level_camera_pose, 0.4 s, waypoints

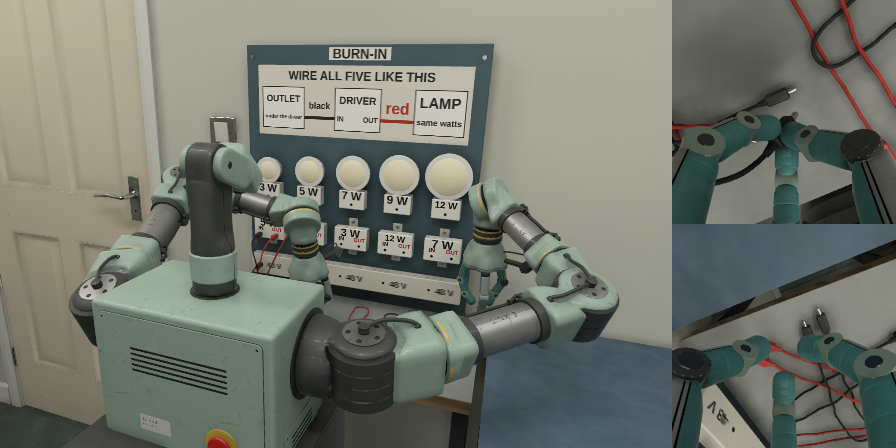R 328 450 959, 5 99 11, -95 8 -29, 24, tips 0 -20 147, 17 10 147, -17 10 147. L -43 507 1030, 11 98 17, 94 -4 -35, 5, tips 0 6 143, 12 -5 146, -11 -4 146. Base. Camera 583, 1 28 96, 100 -2 0
R582612490505599511405508471024t500500500i500500500m500500500 L489627507511598517594496465005t500500500i500500500m500500500 B500500500

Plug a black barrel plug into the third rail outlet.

R582612490504599511405507471024i500501500m500501500 L499625514506587548598486513008t500486492i476512483m524512483 B500500499
